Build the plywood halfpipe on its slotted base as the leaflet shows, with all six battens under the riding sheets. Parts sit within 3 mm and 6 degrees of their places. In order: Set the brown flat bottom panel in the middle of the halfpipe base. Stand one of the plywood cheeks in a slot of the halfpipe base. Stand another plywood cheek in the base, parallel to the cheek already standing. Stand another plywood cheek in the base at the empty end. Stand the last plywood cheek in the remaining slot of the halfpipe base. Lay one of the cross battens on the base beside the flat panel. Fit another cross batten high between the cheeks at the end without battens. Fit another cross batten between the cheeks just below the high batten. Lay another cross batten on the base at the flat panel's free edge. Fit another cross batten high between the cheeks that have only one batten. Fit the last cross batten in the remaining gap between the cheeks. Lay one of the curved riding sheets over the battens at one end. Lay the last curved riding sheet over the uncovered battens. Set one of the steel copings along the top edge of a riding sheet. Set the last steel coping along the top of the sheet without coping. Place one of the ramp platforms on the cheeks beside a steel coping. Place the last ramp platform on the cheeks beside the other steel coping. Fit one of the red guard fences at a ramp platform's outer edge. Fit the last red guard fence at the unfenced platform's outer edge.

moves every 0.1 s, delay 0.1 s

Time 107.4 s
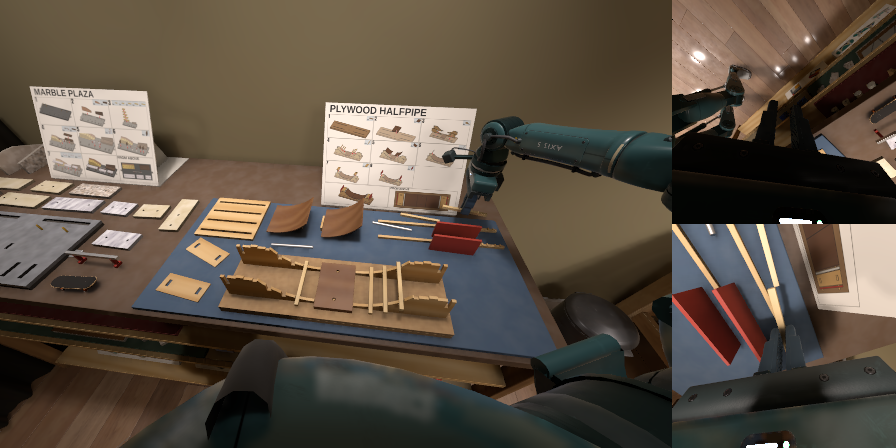C545 R582610376499600501534499594007e607538307 L373594268500600500455500589018e370533193 E485545

R444491478500519501500
R443496477500519501500
R442497478500519500500
R442497478500519500500e481494516
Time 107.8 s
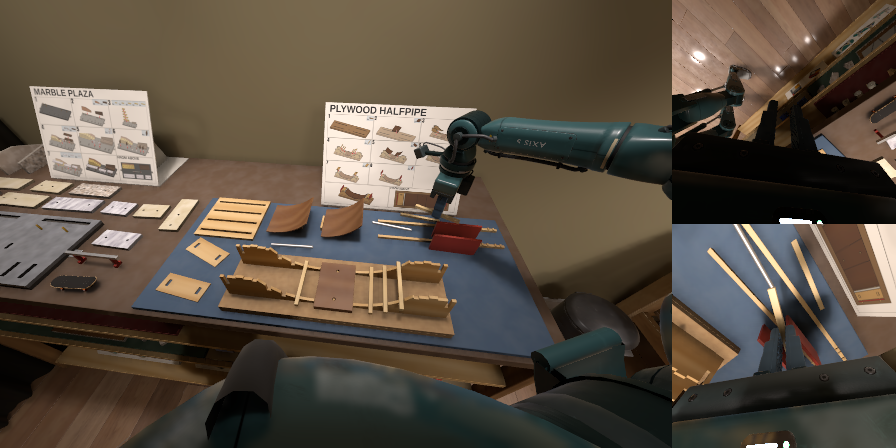C545 R559605366500600501557500582007e605536308 L373594268500600500455500589018e370533193 E485545

R442497477500520501500e477494518
R443497477500520501500e475495518
R443498477500519500500e471496519
R443498477500519500500e466497520
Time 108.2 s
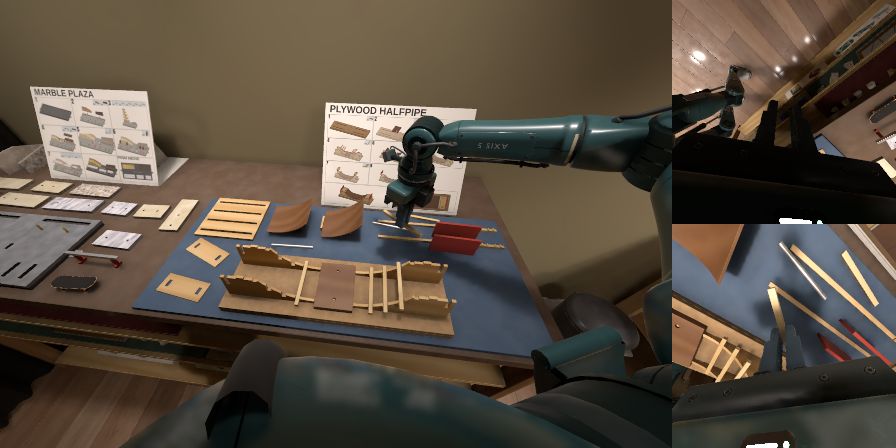C545 R535604356500600501578500563007e596534316 L373594268500600500455500589018e370533193 E485545

R442499476500520501500e463497519
R442500476500520501500
R443500477500519500500
R443501477500519500500
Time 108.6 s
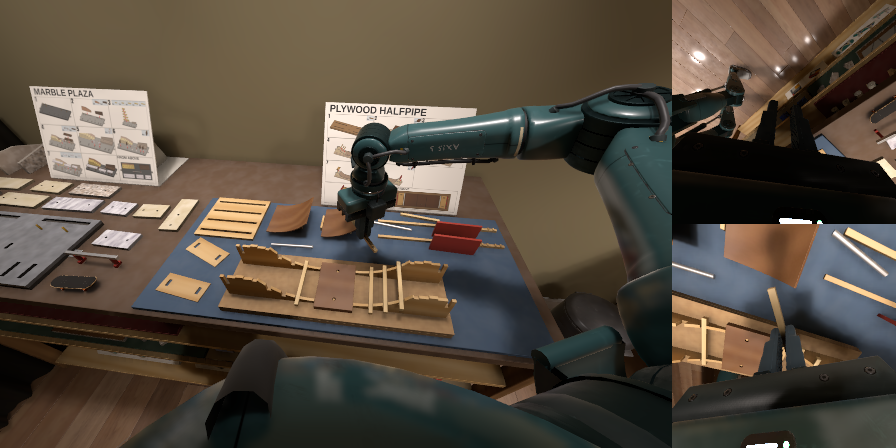C545 R508603345500600501593500536007e575533325 L373594268500600500455500589018e370533193 E485545

R443502477500519501500
R443501477500519501500
R444501477500519501500e448499504
R447502478500518500500
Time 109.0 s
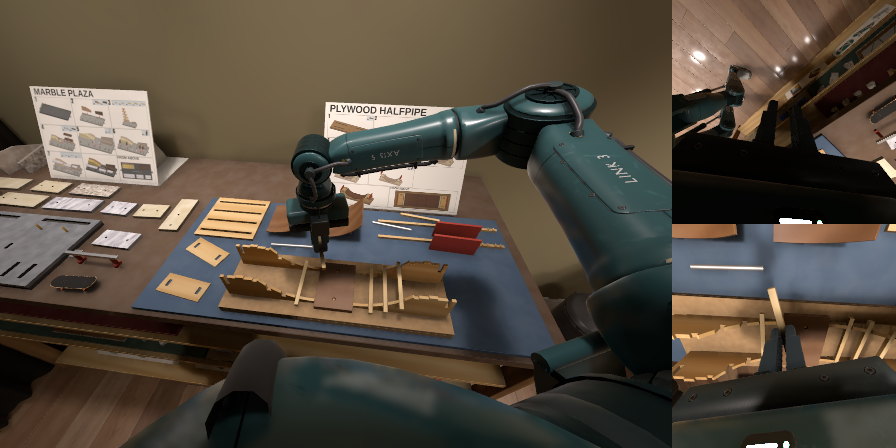C545 R484604335500600500600500510007e554533329 L373594268500600500455500589018e370533193 E485545

R453503481500516500500
R467504486500511500500
R481504493500507501500
R493502497
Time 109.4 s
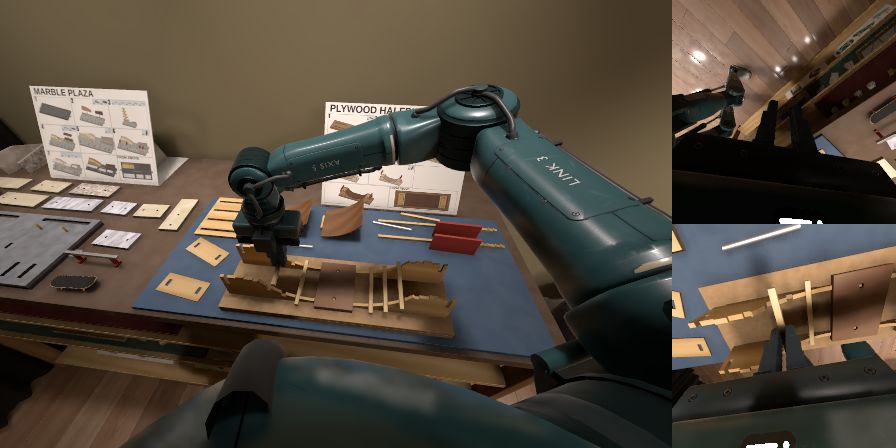C545 R468605328501600500600499491007e541534328 L373594268500600500455500589018e370533193 E485545

R498501499
R500500500
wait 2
R500501500501500500500
R500502500501501500500
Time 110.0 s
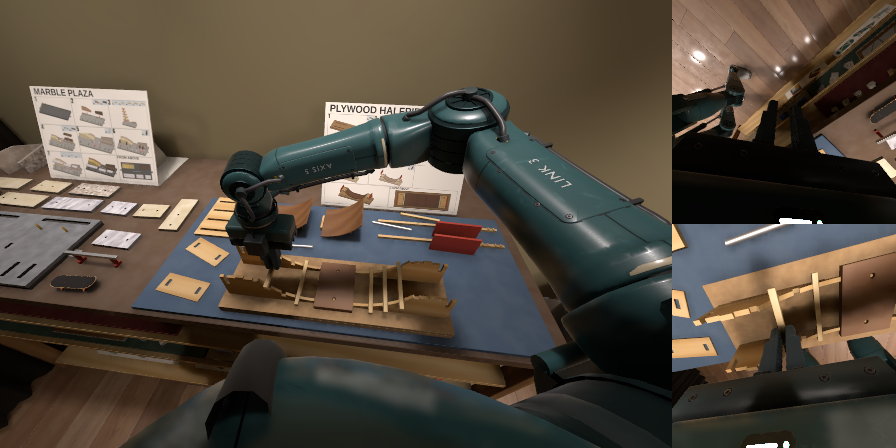C545 R466606327500600500599500488007e539535328 L373594268500600500455500589018e370533193 E485545

R500503500
R500504500
R499507500
R498509500
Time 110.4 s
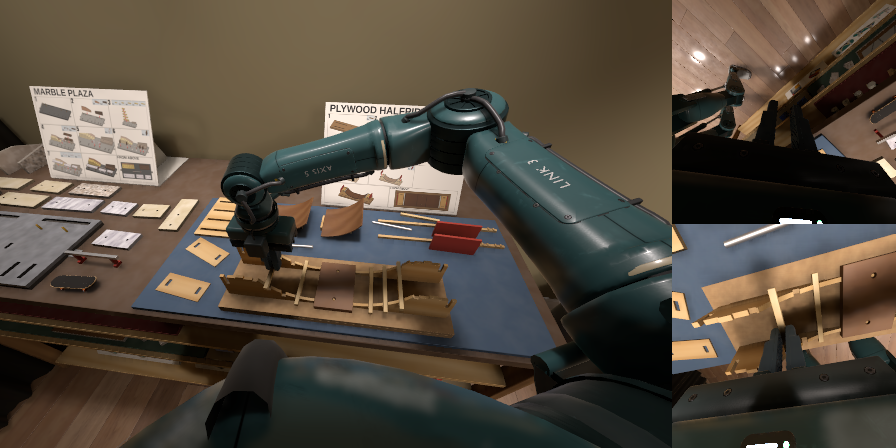C545 R466607328500600500599500487007e539535328 L373594268500600500455500589018e370533193 E485545

R498509500
R500507500
R501506500
R501505500
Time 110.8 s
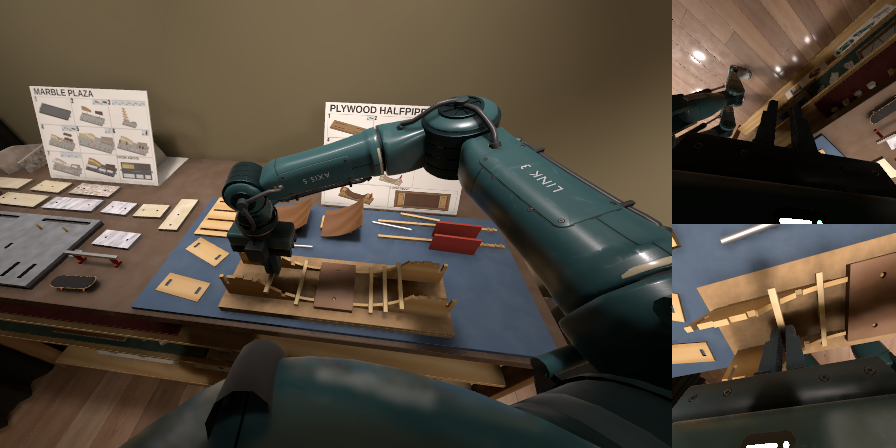C545 R465610327500600500599500487007e538537328 L373594268500600500455500589018e370533193 E485545

hold
hold
hold
R500500500500500500513
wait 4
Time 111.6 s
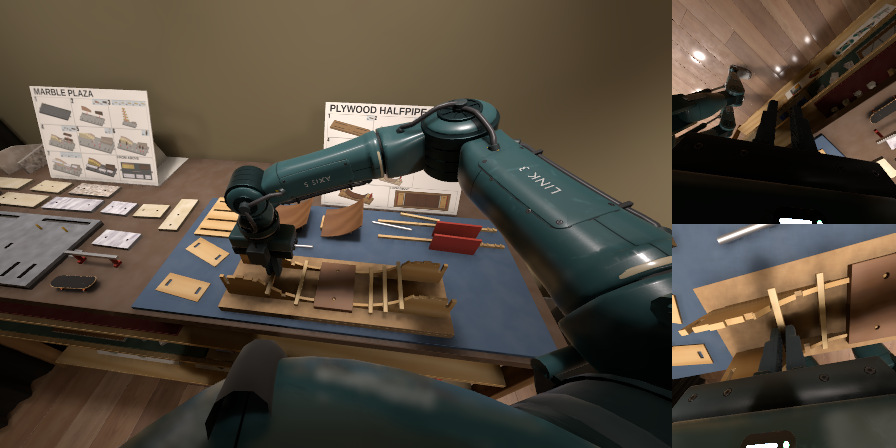C545 R465611327500600500599500487007e538538328 L373594268500600500455500589018e370533193 E485545

hold
hold
hold
hold
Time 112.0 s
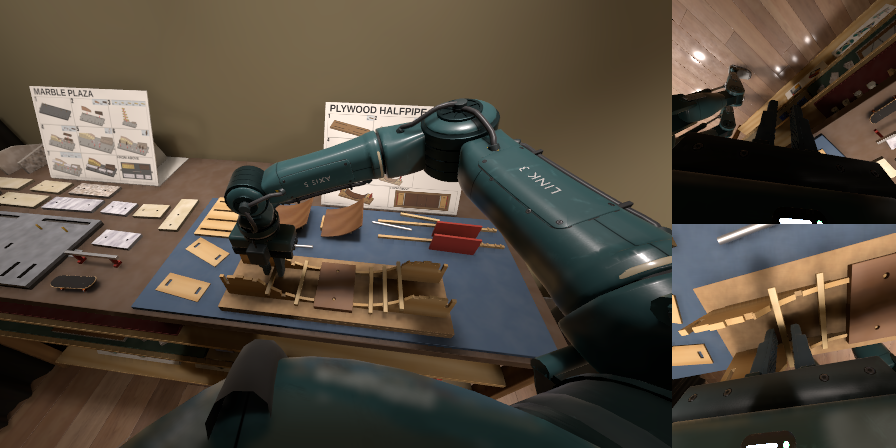C545 R465611327500600500599500487020e538538328 L373594268500600500455500589018e370533193 E485545

hold
R500495500
R501489501
R504482503500498500500
R511479507500495500496
R524483514500489500500
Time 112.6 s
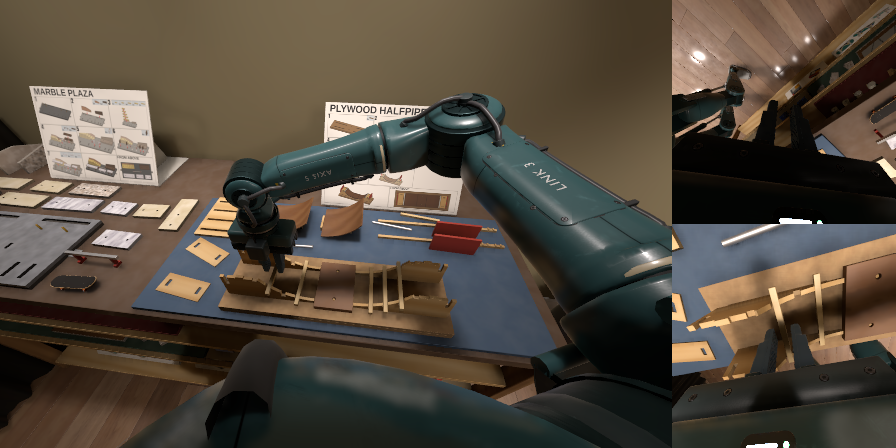C545 R466607328500600500599500488020e539536328 L373594268500600500455500589018e370533193 E485545

R538491522500484500500
R549497529500480500500
R555500532500477500500
R556502533499476499500
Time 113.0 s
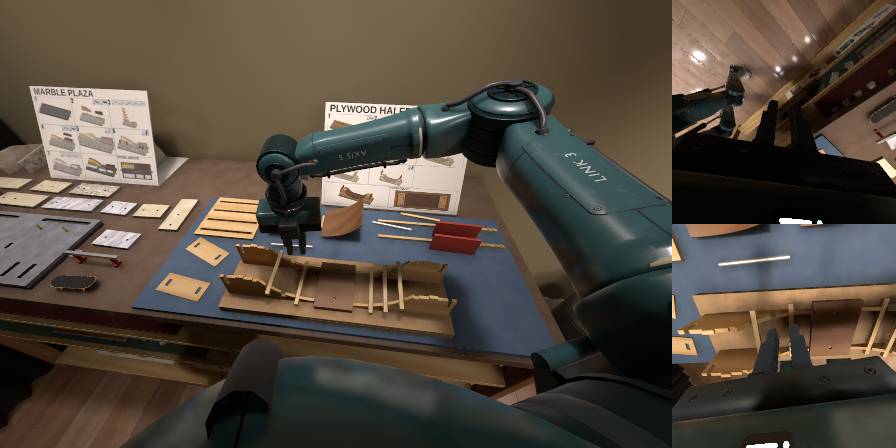C545 R480602336499600501600501510016e554533329 L373594268500600500455500589018e370533193 E485545

R556502533499476499500
R556503533500476499500
R556503533500475500500
R556505533500475499500e533502489
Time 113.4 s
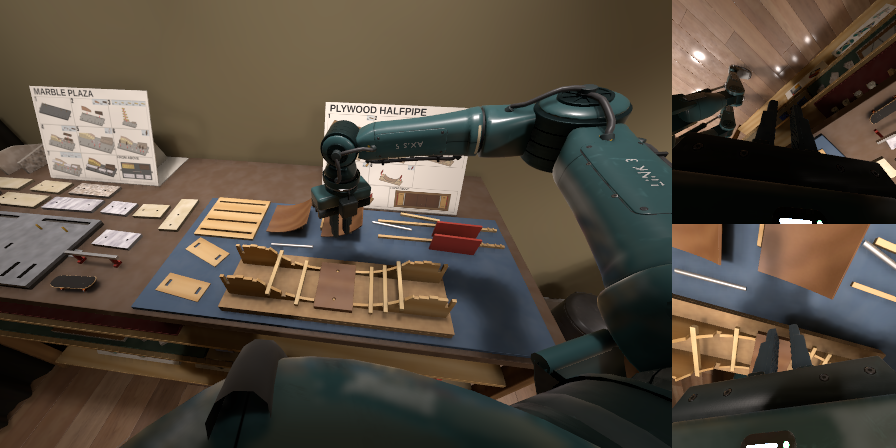C545 R507603352499600500588500547016e578535325 L373594268500600500455500589018e370533193 E485545

R555507533500476499500e528501489
R554511533500476499500
R554515532500476500500
R554518532499477500500
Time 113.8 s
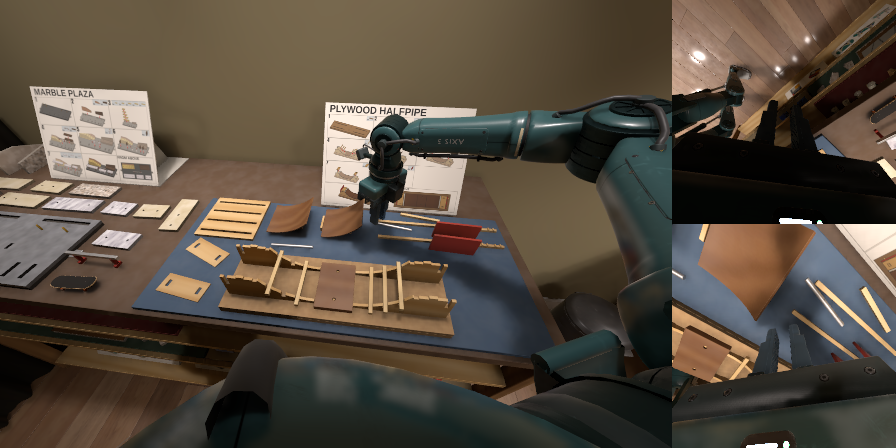C545 R527606365500600500570500571016e586536322 L373594268500600500455500589018e370533193 E485545

R553519531500477499500
R551518530500477499500
R548516528500479499500
R536512522500484500500
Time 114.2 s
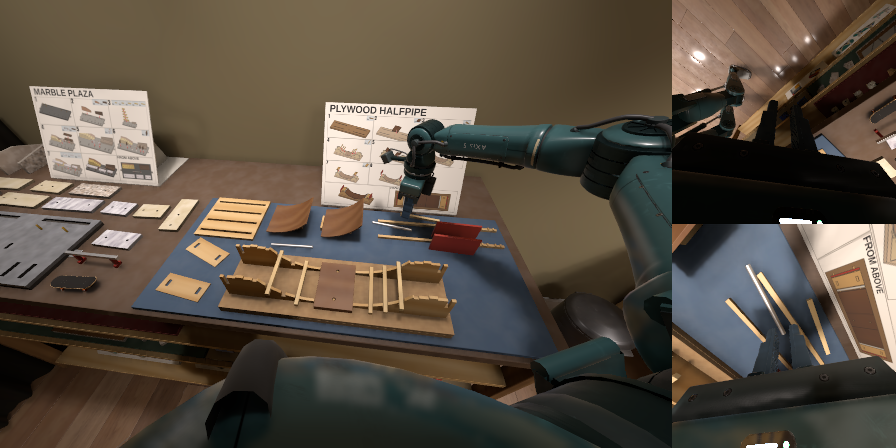C545 R551615379500600500540500592016e591542319 L373594268500600500455500589018e370533193 E485545

R523508514500489500500
R510504507500494500500
R503501502
hold
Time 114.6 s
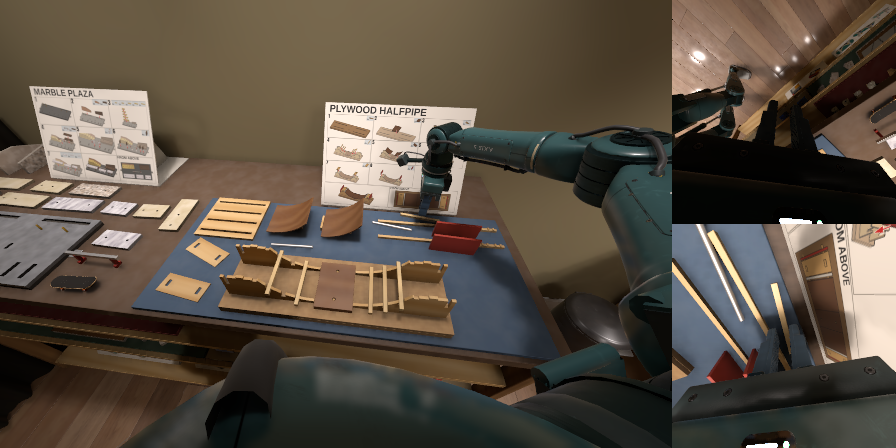C545 R560618384500600499528501596016e591544319 L373594268500600500455500589018e370533193 E485545

R500500500
R500501500
R500504500501500500500
R499508500501501501500
R499514499
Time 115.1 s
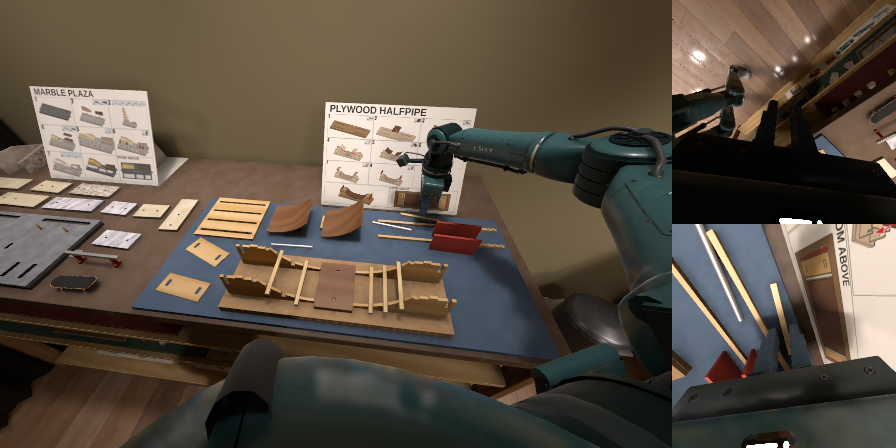C545 R560618385500600500527500596016e591544319 L373594268500600500455500589018e370533193 E485545

R499516500
R500513500
R500507500
R500503500
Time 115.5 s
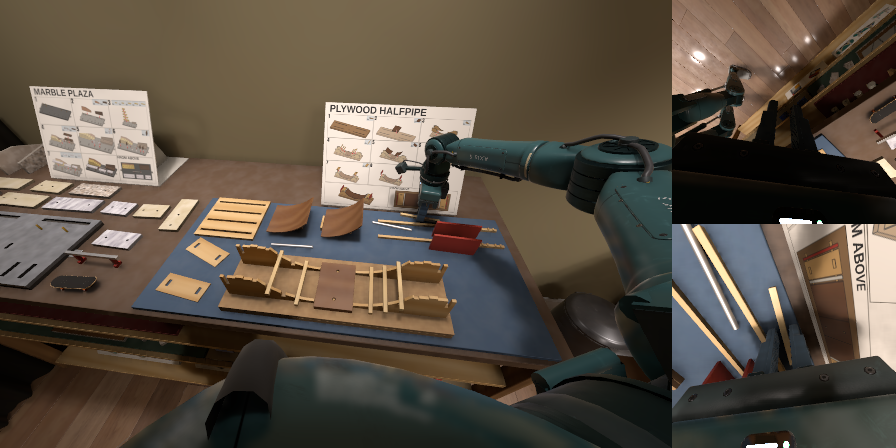C545 R560624385499600500528500596016e590546319 L373594268500600500455500589018e370533193 E485545

hold
hold
R500500500500500500484
hold
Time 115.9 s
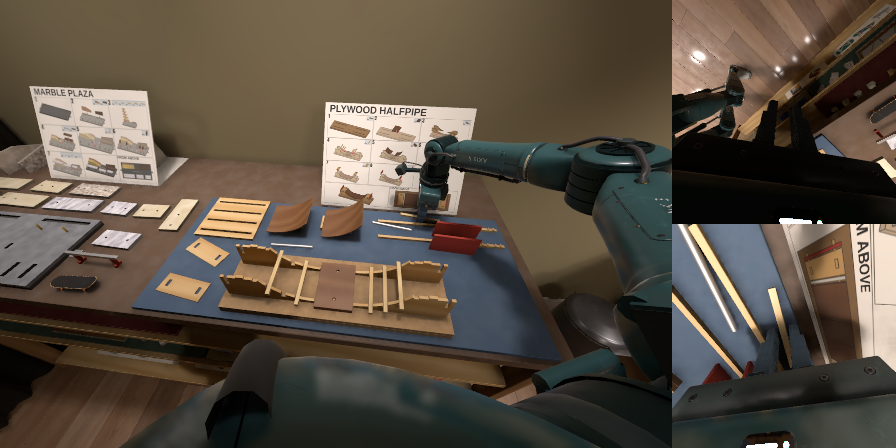C545 R560625385499600501528500596016e590547319 L373594268500600500455500589018e370533193 E485545

hold
hold
hold
hold
R500495499
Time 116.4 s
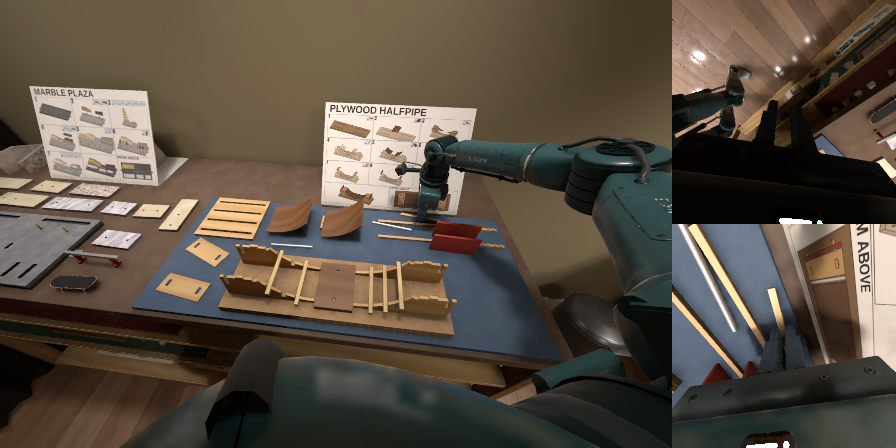C545 R560625385499600501528500596007e590547319 L373594268500600500455500589018e370533193 E485545

R497489498500501500500
R488480493500506500500
R477475486500511500500e506482497
R464473477500517500500
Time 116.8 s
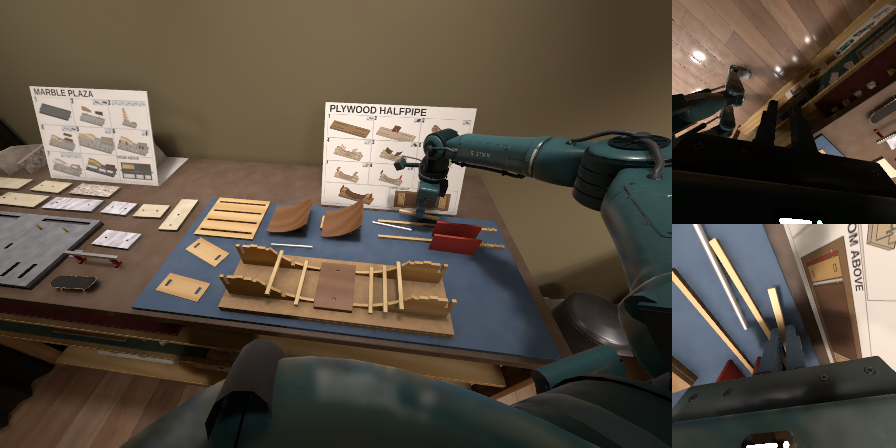C545 R556619382499600501534500594007e591545319 L373594268500600500455500589018e370533193 E485545

R454473471500521500500
R450474468500523500500
R448476467500524500500
R448481466499524500500
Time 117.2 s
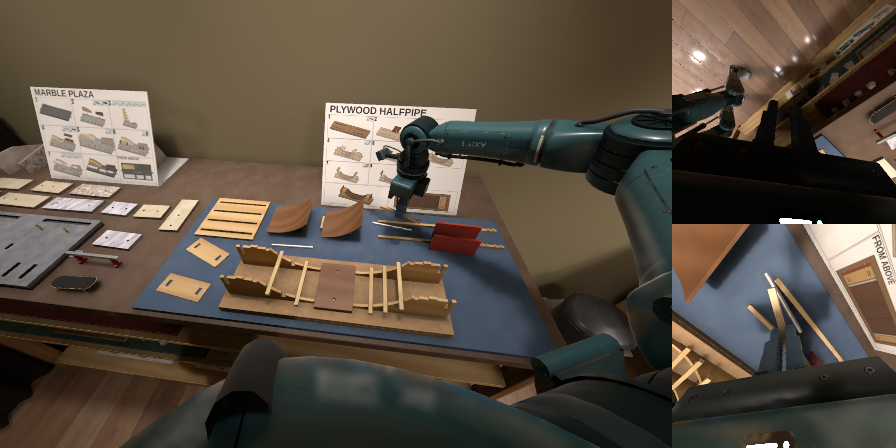C545 R538608370499600501560499580007e592538319 L373595268500600500455500589018e370533193 E485545

R447486465499524500500
R446495465500525500500e473492512
R445501465500526500500
R445506464500526501500
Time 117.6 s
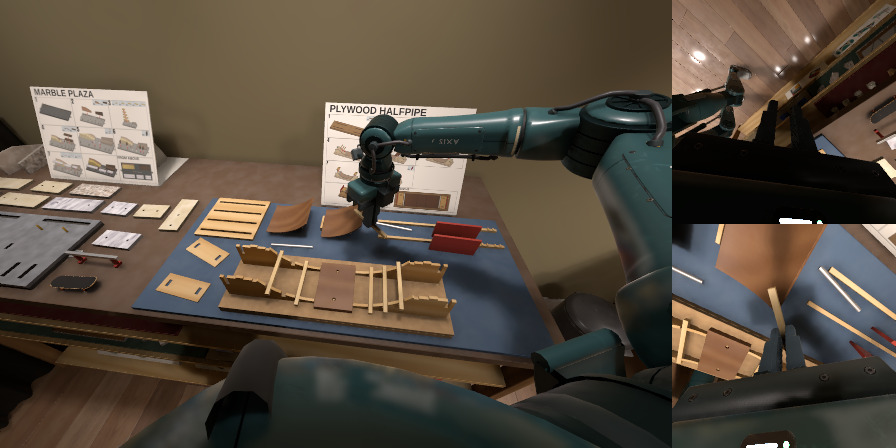C545 R513604353501600501586499551007e580533324 L373594268500600500455500589018e370533193 E485545

R445508464500526501500
R445510464500526500500
R445510464500525500500
R447509465500525501500e453502505
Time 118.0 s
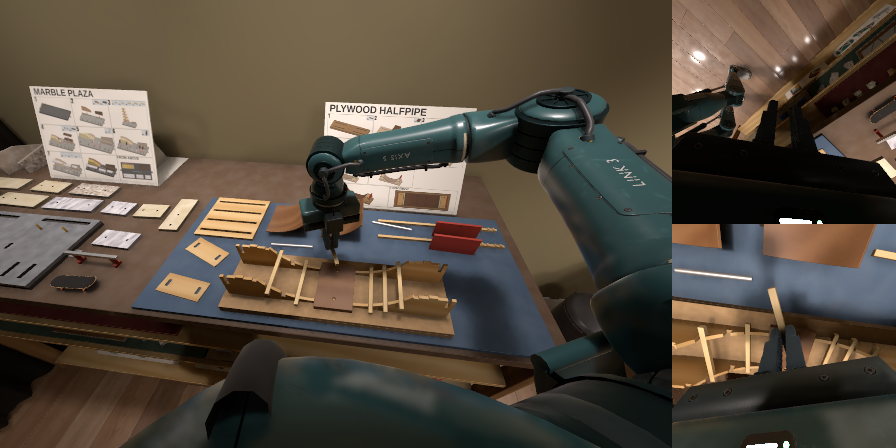C545 R493607340501600500598499521007e567535328 L373594268500600500455500589018e370533193 E485545

R451508467500523501500e454503502 Le500499500
R462506475500518500500
R475504484500512500500
R489502493500506501500
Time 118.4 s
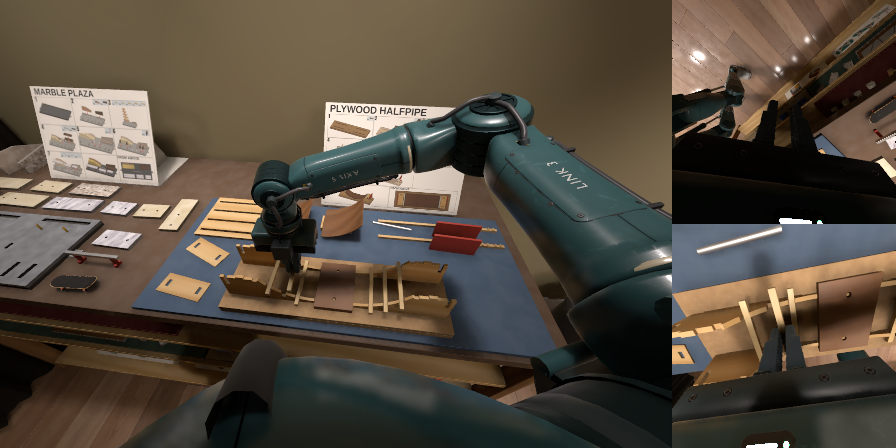C545 R474610328501600500600499492007e548537329 L373594268500600500455500589018e370533193 E485545

R497500498500502501500
R500500500
hold
hold
R500503500500501500500
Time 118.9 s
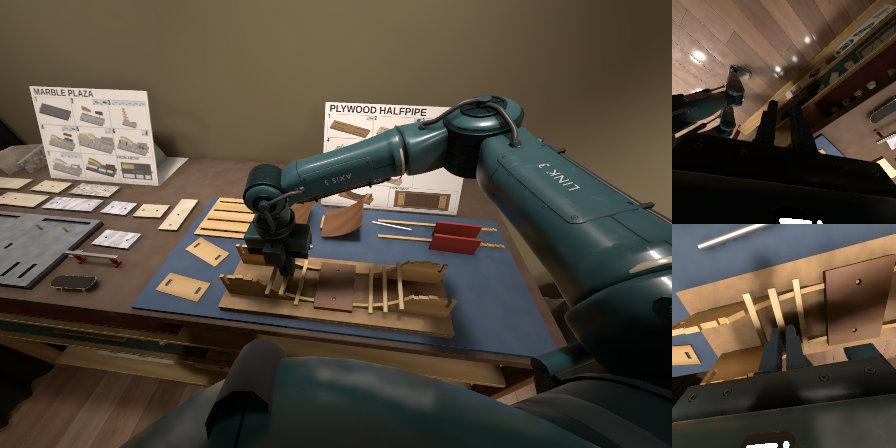C545 R473610327500600500599500488007e545537329 L373594268500600500455500589018e370533193 E485545

R500505500500501501500
R500506500
R500505500
R499505500
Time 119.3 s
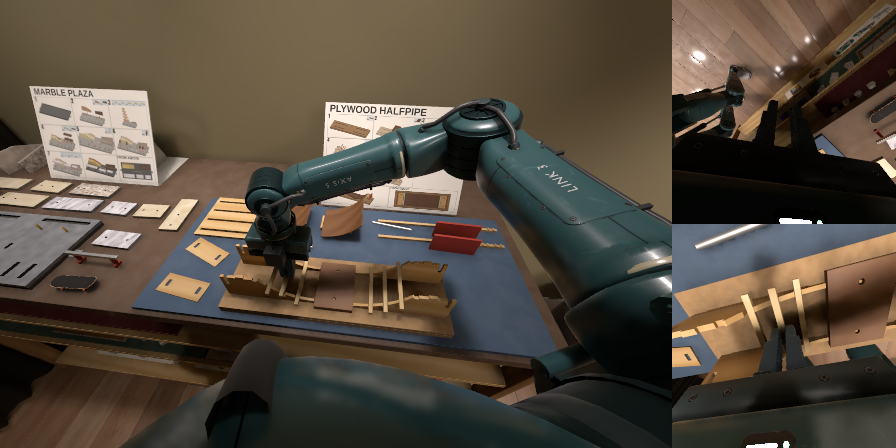C545 R473612327499600500599501487007e545538329 L373594268500600500455500589018e370533193 E485545

R498506500
R499506500
R500506500
R500506500
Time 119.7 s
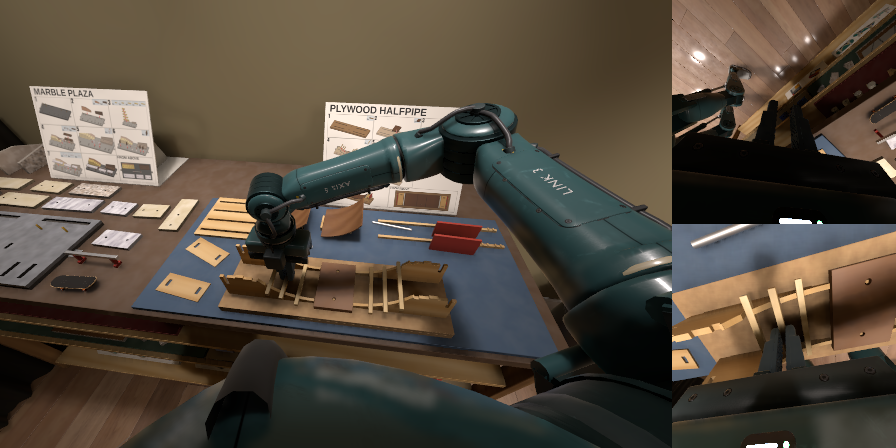C545 R472614327499600500599501487007e545539329 L373594268500600500455500589018e370533193 E485545

R500505500
R501503500
hold
hold
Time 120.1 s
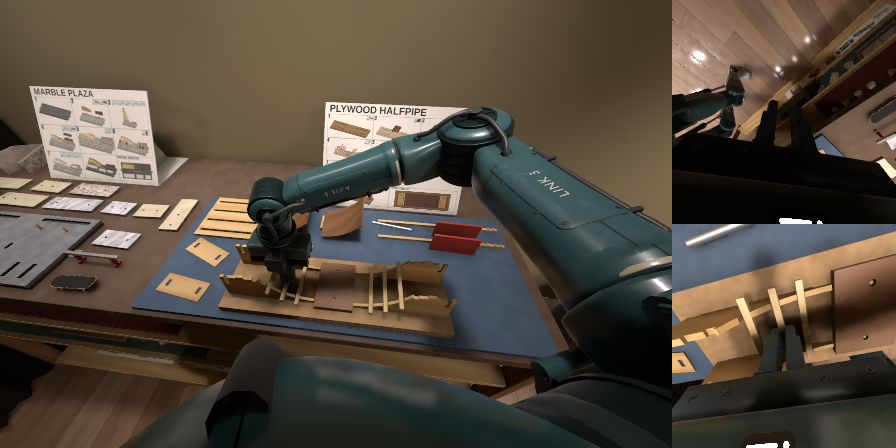C545 R472616327499600500599501487007e544541329 L373594268500600500455500589018e370533193 E485545

hold
R500500500501500500513
hold
R500500500500500500500
hold
